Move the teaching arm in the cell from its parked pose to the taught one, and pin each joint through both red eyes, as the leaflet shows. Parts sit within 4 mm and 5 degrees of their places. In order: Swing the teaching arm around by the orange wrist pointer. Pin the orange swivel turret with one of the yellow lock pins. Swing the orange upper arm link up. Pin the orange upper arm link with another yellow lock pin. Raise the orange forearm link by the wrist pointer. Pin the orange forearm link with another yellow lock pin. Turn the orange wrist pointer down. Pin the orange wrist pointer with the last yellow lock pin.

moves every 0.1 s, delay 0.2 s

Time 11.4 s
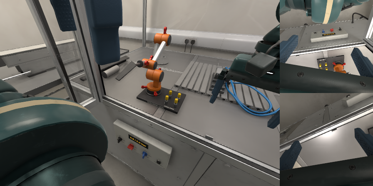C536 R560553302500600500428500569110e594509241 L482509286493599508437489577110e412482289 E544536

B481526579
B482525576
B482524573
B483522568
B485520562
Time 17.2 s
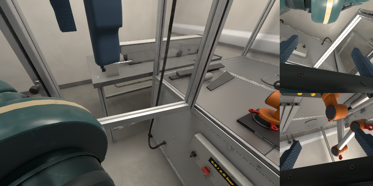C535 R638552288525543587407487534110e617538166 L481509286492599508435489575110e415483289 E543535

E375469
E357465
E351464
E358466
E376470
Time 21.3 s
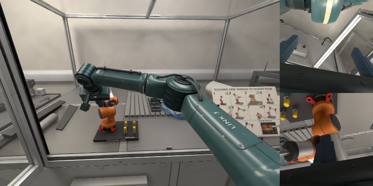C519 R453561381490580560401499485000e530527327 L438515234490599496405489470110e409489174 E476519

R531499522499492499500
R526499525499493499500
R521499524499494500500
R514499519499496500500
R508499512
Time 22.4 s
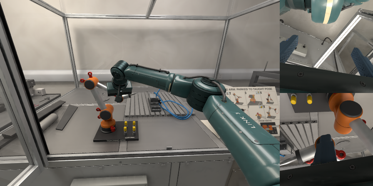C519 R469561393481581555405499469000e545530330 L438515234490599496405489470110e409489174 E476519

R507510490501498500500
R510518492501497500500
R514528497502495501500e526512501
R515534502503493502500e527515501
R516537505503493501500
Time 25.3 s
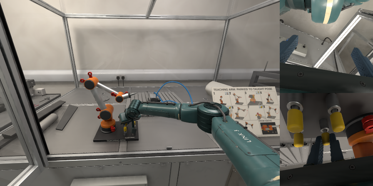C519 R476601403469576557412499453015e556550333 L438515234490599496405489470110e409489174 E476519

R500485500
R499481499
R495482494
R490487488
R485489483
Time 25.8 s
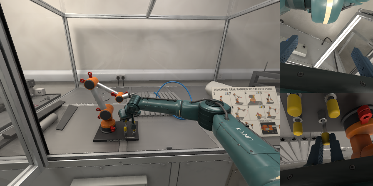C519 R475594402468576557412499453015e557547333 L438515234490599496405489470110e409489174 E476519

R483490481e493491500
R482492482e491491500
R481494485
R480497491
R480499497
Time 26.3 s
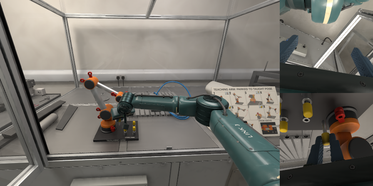C519 R467589393469576557412499453015e554544333 L438515234490599496405489470110e409489174 E476519

R484501500
R489501500
R495500500
hold
hold
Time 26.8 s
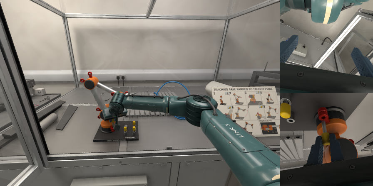C519 R459589392469576557412499453015e546544333 L438515234490599496405489470110e409489174 E476519

R500504500501500500500
R499507501
R500509501
R500509500
R500513500
R499516501
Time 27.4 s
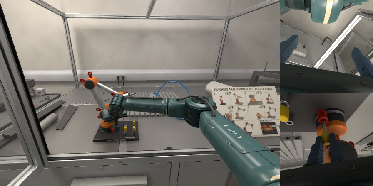C519 R458591392469575558412500453015e545545333 L438515234490599496405489470110e409489174 E476519

R500513500
R500510500
R500507500
R500504500
hold
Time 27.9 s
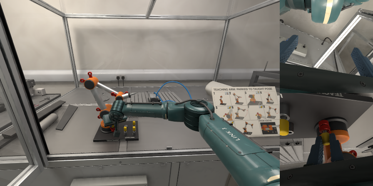C519 R458598392469575558412500453015e545548333 L438515234490599496405489470110e409489174 E476519

hold
hold
hold
R500501501500500500510
hold
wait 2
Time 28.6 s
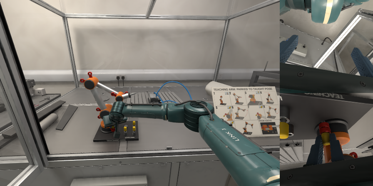C519 R458599392469575558412500453020e545549333 L438515234490599496405489470110e409489174 E476519

R501497498
R503494494e505493500
R505489491e508490500
R505484488502500499500e511489499
R499478488506500498475e504488499
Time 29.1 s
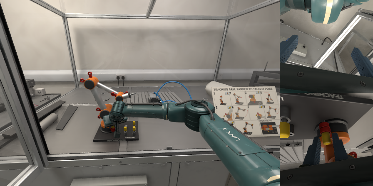C519 R459597390468575558412499453025e547547333 L438515234490599496405489470110e409489174 E476519

R489475492511500497500e490487499
R479471495515501496500
R476471496517501495500
R476471496518501494500
R476470497518501495500
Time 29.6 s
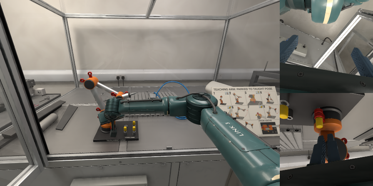C519 R455586386472567569412510454002e544541332 L438515234490599496405489470110e409489174 E476519

R475470496517501495500
R475469496517501495500e468486490
R476470496518501495500
R476469497518501495500
R476472504516501495500
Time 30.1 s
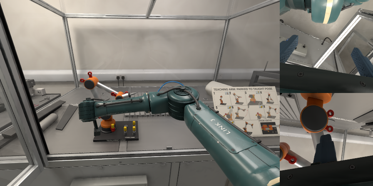C519 R441568384479541589414535464000e524533328 L438515234489599496405489470110e409489174 E476519

R477474514515501496500
R481480523513501496500
R485485530510500497500
R493490531506500499500e485507493
R502496528e493504497
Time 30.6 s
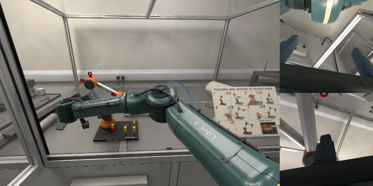C519 R429554390484516597416550478000e509535321 L438515234489599496405489470110e409489174 E476519

R513496521500500501500
R524492511499501503500
R533489505499502505500
R546487506500505507500
R552490507499506507500
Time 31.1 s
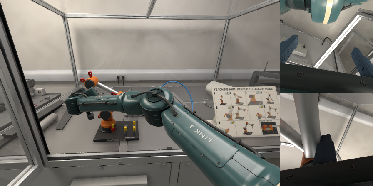C519 R431551400482514597416550478000e512534322 L438515234490599496405489470110e410489174 E476519

R549498507499506507500e539491510
R543503506499505506500
R537506505499504504500
R529507504498504503500
R520506504
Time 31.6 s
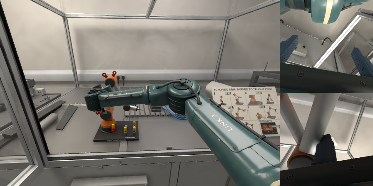C519 R451548401485512598410539482000e531530328 L438515234490599496405489470110e410489174 E476519

R513504503
hold
hold
hold
R503501496
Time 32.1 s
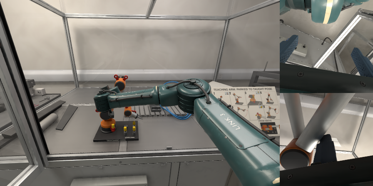C519 R458550402487513598408536483000e536530330 L438515234490599496405489470110e409489174 E476519

R501500488
R498500478
R497500471498501501528e498493498
R502506477493501501500
R509513486488502501500
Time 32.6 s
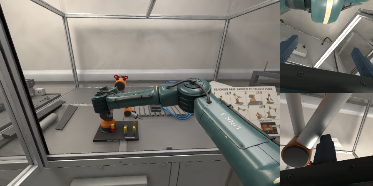C519 R457550396488514598408536484000e536529329 L438515234490599496405489470110e409489174 E476519

R516518492484503501500
R519520493482502501500
R520521494481502502500
R519521494481503502500
R519521494481503501500e515500500
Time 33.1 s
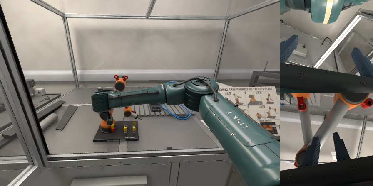C519 R464558389491538592407529479028e544529330 L438515234490599496405489470110e409489174 E476519

R519521493482502501500
R519520493482502502500
R519520493481503502500
R519520493481503501500
R519520493481502501500
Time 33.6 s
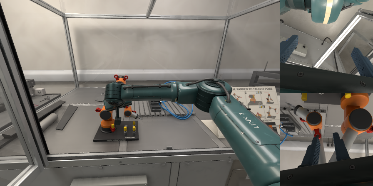C519 R474569385493567574405518475028e552531331 L438515234490599496405489470110e409489174 E476519

R519521496482502502500
R518522500482502502500
R516525504481502501500
R515526508482503501500
R512527509485502501500
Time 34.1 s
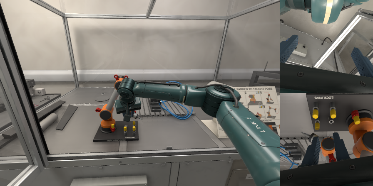C519 R484579383493586550404507474028e558536331 L438515234490599496405489470110e409489174 E476519

R509526508488501501500e495509502
R505526507493501501500
R501525507
R499523506499500500500
R499519505
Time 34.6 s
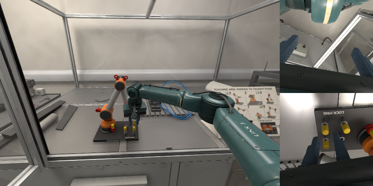C519 R489595388493596526403499477028e556544332 L438515234490599496405489470110e409489174 E476519

R499513504
R500508503
R500504501
hold
R500500500
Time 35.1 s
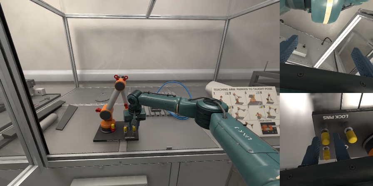C519 R489603390493596526403499477028e554547333 L438515234490599496405489470110e409489174 E476519

hold
hold
hold
R500500500500500500472
hold
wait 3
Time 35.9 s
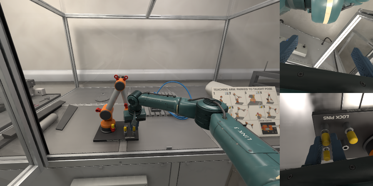C519 R489603390493596526403499477015e554547333 L438515234490599496405489470110e409489174 E476519

hold
R500497500
R500493500
R500487500
R500482500501500500500
R500479497504499499500
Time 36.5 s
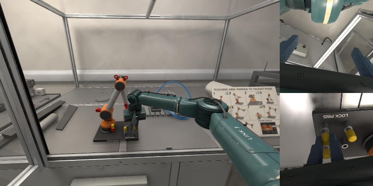C519 R489601390493596526403499476015e554546333 L438515234490599496405489470110e409489174 E476519

R501479493508496496500
R502479489512494494500
R502480487515493494500e515485496
R502481487516493493500e512484496
R499481487516492493500
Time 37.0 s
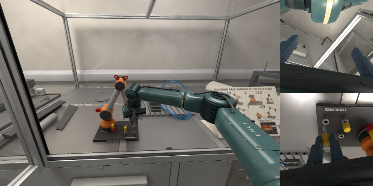C519 R489590386496592539405508471015e558541332 L438515234490599496405489470110e409489174 E476519

R494484490516492493500
R487489493516493493500
R478494497516493493500
R472497500516492493500
R469499500516492493500
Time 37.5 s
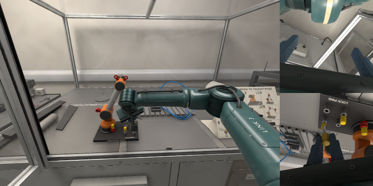C519 R484581381500574567413533464015e558535331 L438515234490599496405489470110e409489174 E476519

R469500500516492494500e471498501
R469499501516492494500
R469498501516492493500
R469499500516493493500
R468499499516493494500
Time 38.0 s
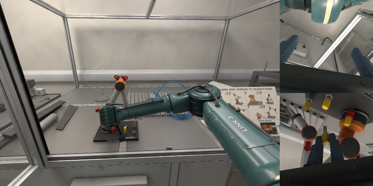C519 R468581381497551586424554465015e542535331 L438515234489599496405489470110e409489174 E476519

R468499499516492494500
R468499499516492493500e470504494
R468499499516492493500e468503492
R468499498516492493500
R469498499516492493500
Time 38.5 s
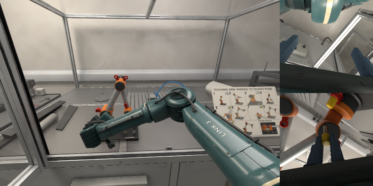C519 R450580381489524596436573474015e525537329 L438515234489599496405489470110e409489174 E476519

R471498501516492494500
R477498507516492494500
R485498514516492493500e492514498
R492497517514493494500e501516502
R496498516511494496500e506517504
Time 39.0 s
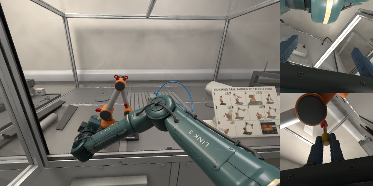C519 R437579383477499597448584489015e515542325 L438515234490599496405489470110e409489174 E476519

R499498511507497497500e506512503
Re505507502
hold
R500500500
hold
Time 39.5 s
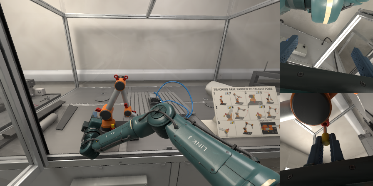C519 R436578388470487595454589498015e516549326 L438515234490599496405489470110e409489174 E476519

R499500502
R499500504500499500500
R499500506
R499500509
R498500512
R499500514
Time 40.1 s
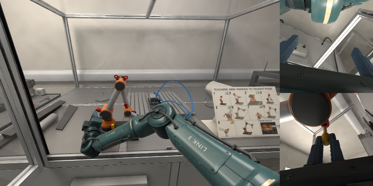C519 R435578390470487594453588497015e516549326 L438515234490599496405489470110e409489174 E476519

R499500515
R499500514
R500500511
R500500508
hold
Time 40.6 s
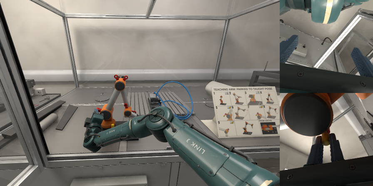C519 R435578398470487594454589497015e515552326 L438515234490599496405489470110e409489174 E476519

R500500501
hold
hold
R500500501500500500510
hold
hold
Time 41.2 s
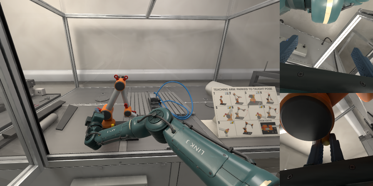C519 R434578399470487594454589497015e515552326 L438515234490599496405489470110e409489174 E476519

hold
R500500496
R500500490
R502500484499500501500
R504500479499501502500
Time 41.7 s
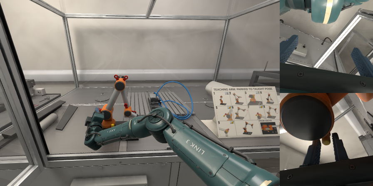C519 R434578398470487594454589497025e515552326 L438515234490599496405489470110e409489174 E476519

R507500480498502506475
R512501486496503511500
R517502492494503514500
R518503494493503516500e513502505
R519503495493504517500e511501504
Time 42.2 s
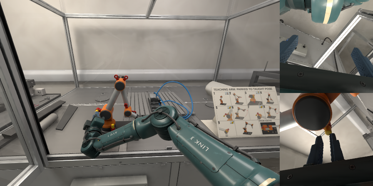C519 R439579389474489596443582494010e519551327 L438515234490599496405489470110e409489174 E476519

R518503495493504517500
R518503495493504516500
R519503495493504516500
R518503494493504516500
R518504495493504517500
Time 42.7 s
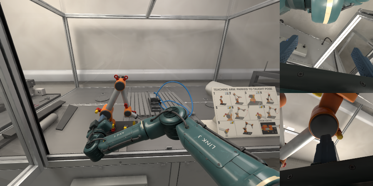C519 R449580386483495598421560489000e526553330 L438515234490599496405489470110e409489174 E476519

R519505499493504517500
R521505504493504516500e517504503
R523507508493504516500e520502503
R524507512493504516500
R523509517493504515500
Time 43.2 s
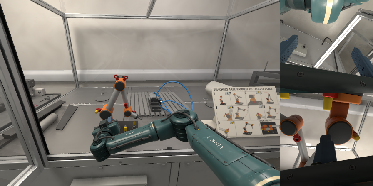C519 R461583387491506599404527490000e537556332 L438515234490599496405489470110e409489174 E476519

R520507521495503513500
R514505525497502508500
R508502529498501504500
R510499525e507497500
R521497514501500501500e517493501
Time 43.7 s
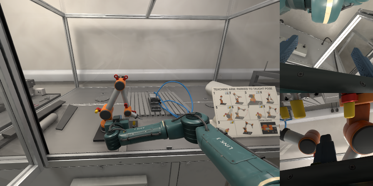C519 R470586399494513599401507493000e544560332 L438515234490599496405489470110e409489174 E476519

R530494505502500501500
R537492503503501501500
R539487503503501502500
R538484503503501502500
R536481503504501502500e534490494
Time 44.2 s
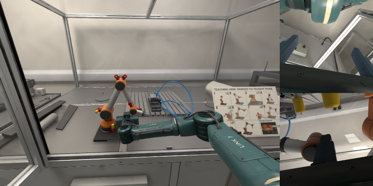C519 R482583402493510599400506492000e555557332 L438515234490599496405489470110e409489174 E476519

R535477503504501502500e532487493
R533474503503501503500
R531471503503501503500
R528469503504502502500
R525467503504502502500
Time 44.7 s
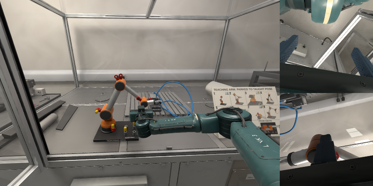C519 R499573403492505600400501492000e572553329 L438515234490599496405489470110e409489174 E476519

R521468503
R516473502503501501500
R512480502e507491496
R508486501
R507490501501502501500
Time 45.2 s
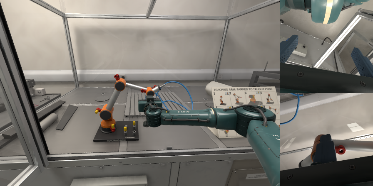C519 R508558404492500600400499492000e583548325 L438515234490599496405489470110e409489174 E476519

hold
hold
hold
R503502498
R503507494
R498513486497500500500
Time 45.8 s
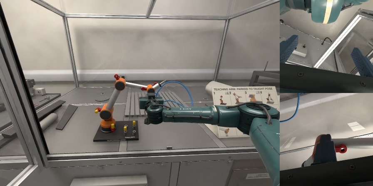C519 R509556404493500600400499493000e583547325 L438515234490599496405489470110e409489174 E476519

R492517480492500499528
R487517474487500499500
R484515473483500499500
R483514478481500499500
R483515485481500499500e486490506
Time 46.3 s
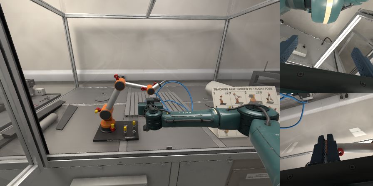C519 R506564394494514599400499494015e582547325 L438515234490599496405489470110e409489174 E476519

R483516492481500499500
R483516497481500499500
R484515498481499499500
R484514499481499499500
R484515499481500499500
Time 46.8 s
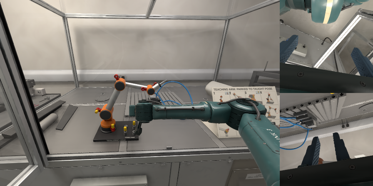C519 R497572389494547588400498494028e573544329 L438515234490599496405489470110e409489174 E476519

R483515498481500499500
R484515497481500499500
R484515497481500499500
R484514497481499499500e476497504
R484514497481499499500
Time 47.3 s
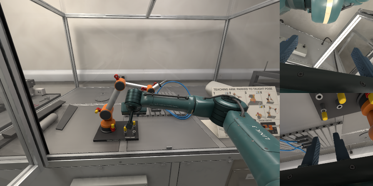C519 R488580388495575566400498494028e561544332 L438515234489599496405489470110e409489174 E476519

R484513497481500499500
R485514497482500499500
R487515499485500499500
R489517500488500499500
R493521503493500499500
